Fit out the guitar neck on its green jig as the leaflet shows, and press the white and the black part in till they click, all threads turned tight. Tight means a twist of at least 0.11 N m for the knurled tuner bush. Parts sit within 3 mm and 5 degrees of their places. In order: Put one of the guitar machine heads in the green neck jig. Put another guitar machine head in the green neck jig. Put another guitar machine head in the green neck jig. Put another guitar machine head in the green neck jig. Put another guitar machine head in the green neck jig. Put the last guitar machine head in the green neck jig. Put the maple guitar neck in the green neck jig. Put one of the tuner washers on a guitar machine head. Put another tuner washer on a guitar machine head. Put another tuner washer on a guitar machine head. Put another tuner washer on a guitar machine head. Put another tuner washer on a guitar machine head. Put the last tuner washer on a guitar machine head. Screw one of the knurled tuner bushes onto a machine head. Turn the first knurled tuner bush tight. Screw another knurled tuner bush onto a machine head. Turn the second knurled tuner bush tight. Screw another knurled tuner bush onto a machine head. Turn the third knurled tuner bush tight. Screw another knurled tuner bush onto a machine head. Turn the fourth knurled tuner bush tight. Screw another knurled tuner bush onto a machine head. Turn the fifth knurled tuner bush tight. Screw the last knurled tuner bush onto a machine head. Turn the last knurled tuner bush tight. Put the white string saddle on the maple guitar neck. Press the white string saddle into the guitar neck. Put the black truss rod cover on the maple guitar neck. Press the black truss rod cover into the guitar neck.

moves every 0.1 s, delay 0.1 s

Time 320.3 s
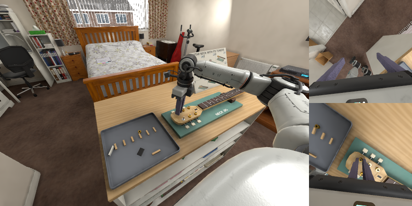C539 R535601357500600500578500563015e599544320 L384568264500600500518500598128e378515191

R497502499500559500500
R497502500500559500500
R497502500500559500500
R497502501500559500500
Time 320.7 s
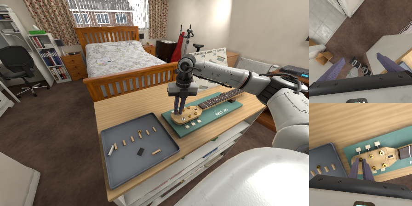C539 R533601357500600500598500481015e598544320 L384567264500600500518500598128e378515191

R497502502500559500500
R498502503499559501500
R498502503500559501500e497498502
R499502503500559500500
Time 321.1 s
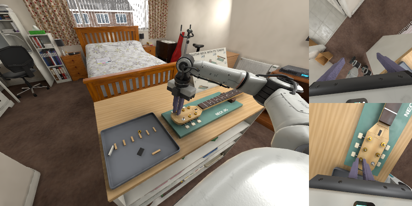C539 R532601358499600500548500412015e597545321 L384567264500600500518500598128e378515191

R500502503500556500510
R500501503499539500509
R501501501499517500500
R504501500500485500500
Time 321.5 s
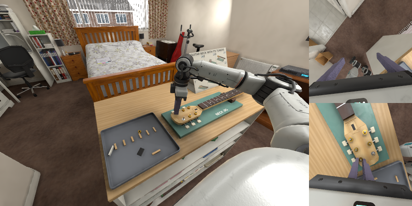C539 R532601359500600500483500401015e596545322 L384567264500600500518500598128e378515191

R507501499500457500500
R504500499500444500500
R501500499500442500500
R500500500501442500500
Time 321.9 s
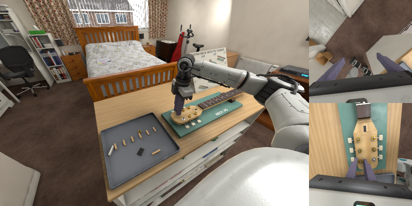C539 R534601359500600500544500410024e597545321 L384567264500600500518500598128e378515191

R500500500501442500500
R500500500500441500500e501495500
R500500500500441500500
R500499500500442500500
